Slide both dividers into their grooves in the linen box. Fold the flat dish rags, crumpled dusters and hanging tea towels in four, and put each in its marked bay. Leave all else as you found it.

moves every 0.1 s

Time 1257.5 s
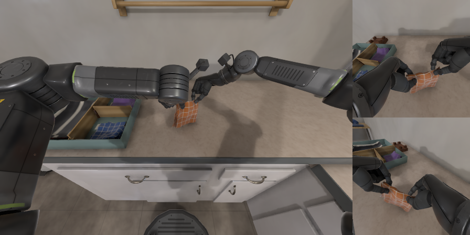C544 R522579357460587473444500583000t516540623i516556624m507546562r489543556l478542551e609539293 L505579346536590524556500417000t518460623i517444624m507455562r490457556l478458551e423536308 E500542

R492479501500511499500 L487479509501511500500
R491480502500511499500 L487480511501511499500
R490481504500511500500e492480498 L487482512500511499500
R489483505500511500500e490480499 L486483514500511500500
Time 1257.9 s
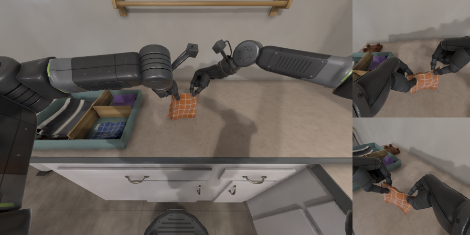C544 R519571359456587479459501591000t516540623i516556624m507546562r489543556l478542551e607531292 L500570350540590518542500409000t518460623i517444624m507455562r490457556l478458551e414535305 E500542

R489484506500511500500e488480500 L486484515500511500500
R489483507500511500500 L485484517500512500500
R488485509500512500500 L485485518500512499500
R487486510501512500500 L485486519501512499500
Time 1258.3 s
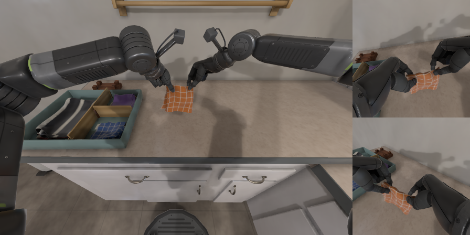C544 R515565361454587485471501596000t516540623i516556624m507546562r489543556l478542551e602524292 L496565356542590512529500404000t518460623i517444624m507455562r490457556l478458551e407536302 E500542

R486488511501512500500 L484488521501512500500e488503494
R486489512501513500500 L484490522501513500500
R486492512500513499500 L484492522500512500500
R487494511500512499500 L485494521500511499500
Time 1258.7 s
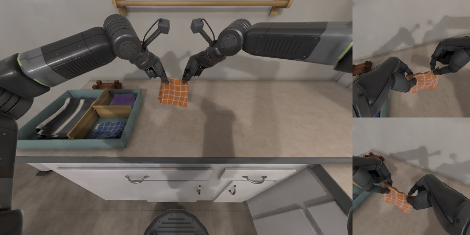C544 R509561367452588494490501599000t515540623i516556624m507546562r489543556l478542551e594517293 L489561365544590504511500401000t518460623i517444624m507455562r490457556l478458551e404538300 E500542

R489496510500509500500 L488495518500509500500
R492498507500507500500 L491497513501507500500
R496498504 L496498506501505500500
R499498500501502500500e495494499
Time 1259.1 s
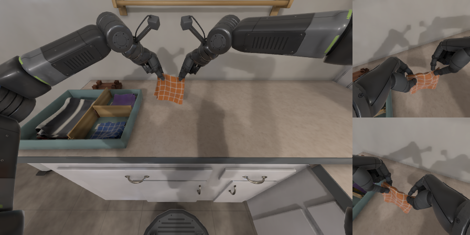C544 R506560371452588499499501600000t515540623i516556624m507546562r489543556l478542551e589514294 L485560371544590500500500400000t518460623i517444624m507455562r490457556l478458551e403540300 E500542

hold
hold
hold
hold
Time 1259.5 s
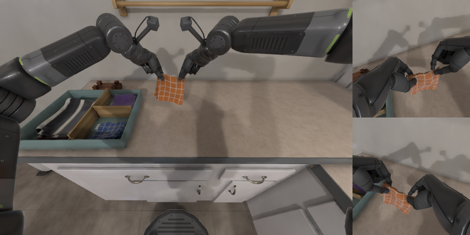C544 R506560371452588500500500600000t515540623i516556624m507546562r489543556l478542551e588513293 L485560371544590500500500400000t518460623i517444624m507455562r490457556l478458551e403541301 E500542

hold
L502500499
R501500498
hold
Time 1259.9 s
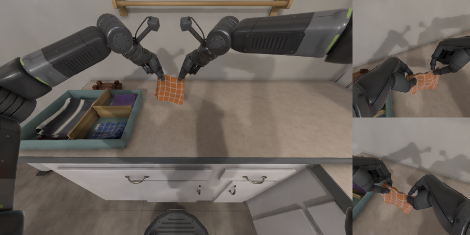C544 R506560371452588500500500600000t515540623i516556624m507546562r489543556l478542551e588513293 L486560371544590500500500400000t518460623i517444624m507455562r490457556l478458551e403541301 E500542

hold
hold
hold
hold
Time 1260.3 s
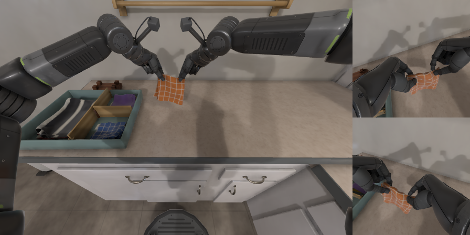C544 R506561371452588500500500600000t515540623i516556624m507546562r489543556l478542551e589513293 L486560371544590500500500400000t518460623i517444624m507455562r490457556l478458551e403541301 E500542

hold
hold
hold
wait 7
B500501500
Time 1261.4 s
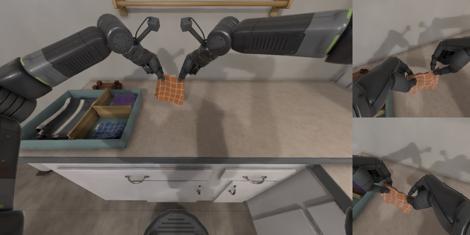C544 R506561371452588500500500600000t515540623i516556624m507546562r489543556l478542551e589513293 L486560371544590500500500400000t518460623i517444624m507455562r490457556l478458551e403541301 E500542

B500508500
B500518500
B500529500
B501539500
